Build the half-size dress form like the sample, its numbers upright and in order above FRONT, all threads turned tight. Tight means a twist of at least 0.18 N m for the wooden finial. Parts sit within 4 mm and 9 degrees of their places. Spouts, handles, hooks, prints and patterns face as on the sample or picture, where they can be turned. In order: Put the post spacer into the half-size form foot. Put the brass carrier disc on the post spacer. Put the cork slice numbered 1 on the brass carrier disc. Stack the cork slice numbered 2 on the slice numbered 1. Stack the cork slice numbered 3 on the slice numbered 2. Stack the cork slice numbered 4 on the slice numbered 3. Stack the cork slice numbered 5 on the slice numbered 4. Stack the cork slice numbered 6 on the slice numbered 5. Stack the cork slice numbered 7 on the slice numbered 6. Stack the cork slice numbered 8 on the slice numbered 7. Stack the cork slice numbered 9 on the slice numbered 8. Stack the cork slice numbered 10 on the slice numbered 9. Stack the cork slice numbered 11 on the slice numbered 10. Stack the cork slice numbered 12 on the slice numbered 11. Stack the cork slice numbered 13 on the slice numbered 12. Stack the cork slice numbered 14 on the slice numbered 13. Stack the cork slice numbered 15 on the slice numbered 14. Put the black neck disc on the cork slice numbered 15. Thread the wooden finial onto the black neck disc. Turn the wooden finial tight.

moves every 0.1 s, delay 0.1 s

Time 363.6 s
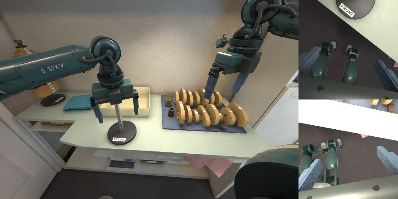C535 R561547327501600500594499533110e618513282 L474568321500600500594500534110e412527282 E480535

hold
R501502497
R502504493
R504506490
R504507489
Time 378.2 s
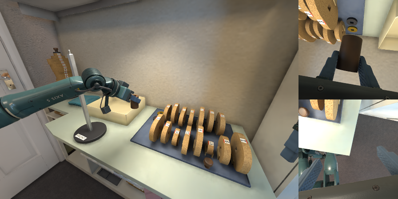C524 R593554292501600500600499496110e632523232 L481549369548560564420499560038e395537294 E502524

L474456483500481501500
L474455484500481501500
L474454484500481501500
L474454484500481501500e501471490
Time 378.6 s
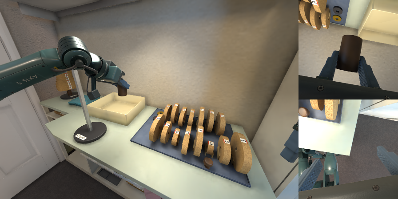C524 R593554292501600500600499496110e632523232 L471532362529560574408498538038e393529290 E502524

L473454486501482500500
L472454487501482500500
L470454489501482500500
L469454491501482500500
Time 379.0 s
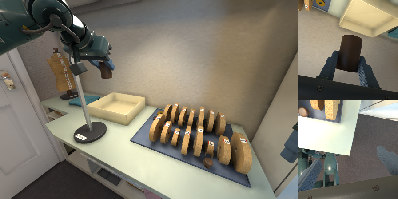C524 R593554292501600500600499496110e632523232 L457509355505559581400498508038e395515285 E502524

L466455494501482500500
L464456497501482500500
L463459501502482499500
L464465504502484499500
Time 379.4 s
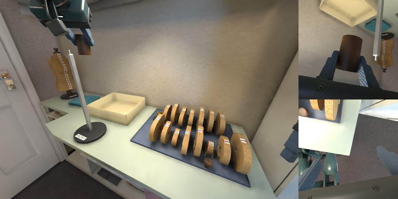C524 R593554292501600500600499496110e632523232 L441490354484558580402499481038e399505282 E502524

L472476504501488500500
L484488503501492500500
L493495502
hold
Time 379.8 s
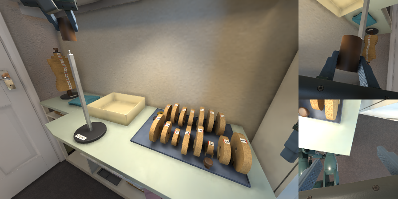C524 R593554292501600500600499496110e632523232 L433483355474557578405500468038e402502281 E502524

L500500500500500500500
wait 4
L501500501
hold
hold
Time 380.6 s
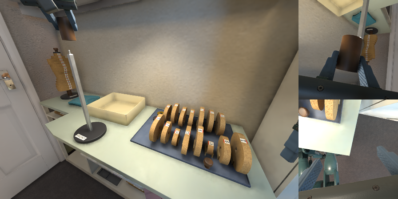C524 R593554292501600500600499496110e632523232 L433483355474557578405500468038e402502281 E502524

hold
L500501506
L500503514
L500505527
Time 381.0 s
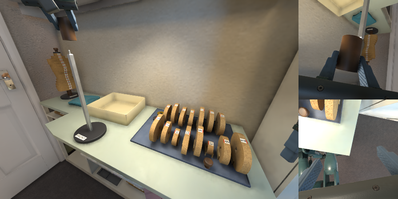C524 R593554292501600500600499496110e632523232 L433483357474557578405500468038e403502283 E502524

L499505537e514500511
L499506541e517500512
L499506540
L500504530
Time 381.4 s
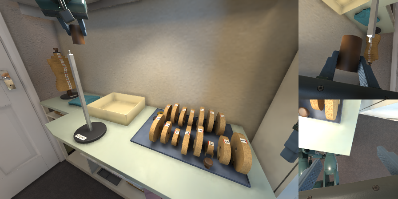C524 R593554292501600500600499496110e632523232 L433486371474558577405500468038e408502287 E502524

L500502519
L500500508
hold
hold
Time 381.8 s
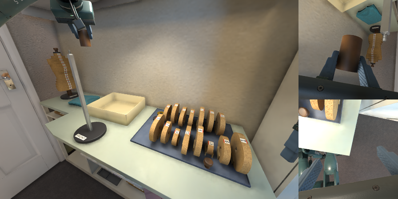C524 R593554292501600500600499496110e632523232 L433487380474557578405500468038e413503290 E502524

hold
hold
hold
L499500499
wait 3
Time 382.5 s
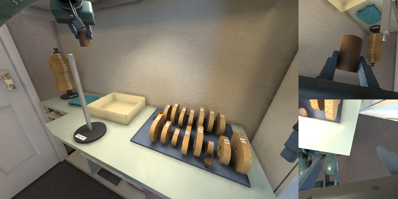C524 R593554292501600500600499496110e632523232 L433487380474557578405500468038e413503290 E502524

L494500498
L485500496
L474501493
L468502491500501500500
L470504492
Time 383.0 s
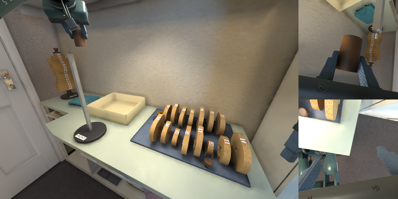C524 R593554292501600500600499496110e632523232 L426487378474557578405500468038e408504288 E502524

L478506494
L489511497
L496514499
L499515500
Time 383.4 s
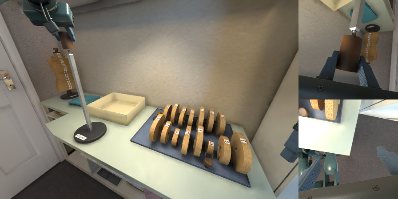C524 R593554292501600500600499496110e632523232 L416491375474557578405500469038e399509285 E502524

L500516500
L500521500
L500529500
L500538500
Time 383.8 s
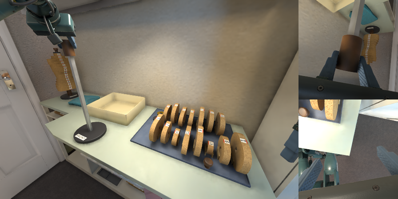C524 R593554292501600500600499496110e632523232 L416500375474557578405500469038e394514284 E502524

L500547499
L500553499
L500552499e484521493
L500552499499500499500e486519492
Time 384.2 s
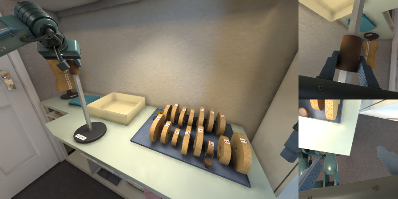C524 R593554292501600500600499496110e632523232 L416520375474557578405500469038e387524281 E502524

L500553499e488519493
L500553499
L500552499
L500553499
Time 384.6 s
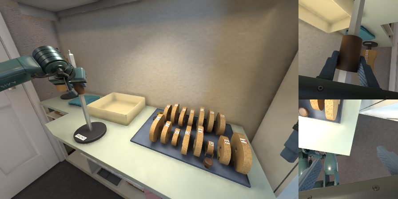C524 R593554292501600500600499496110e632523232 L416543376474557578405500469038e382533279 E502524

L500553499
L500553499
L500552499e497514498
L500552499e499513500
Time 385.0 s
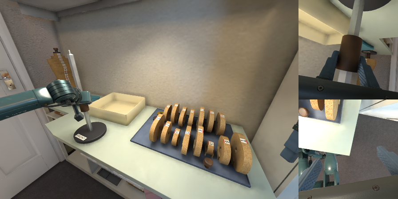C524 R593554292501600500600499496110e632523232 L416564376474557578405500469038e380540278 E502524

L500552499e499514500
L500550499
L500542498
L500530498
